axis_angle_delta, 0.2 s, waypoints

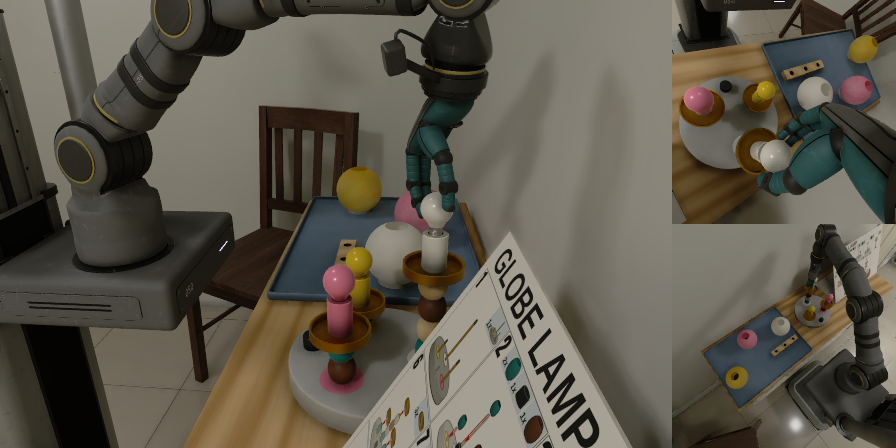R 523 -154 229, 16 -41 -90, -32 84 -44, 44, tips 12 11 104, 18 67 105, 4 68 105. Base. Camera 479 -659 410, -12 92 -38, 99 12 -3

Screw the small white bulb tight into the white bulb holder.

position: 0.0 0.1 0.0; rotation: -0.27 0.29 0.92 0.1; gripper: 3.8; thumb: 0.0 0.4 0.0; index: 0.0 -0.4 0.0; middle: 0.0 -0.3 0.0
base: 0.0 0.0 0.0
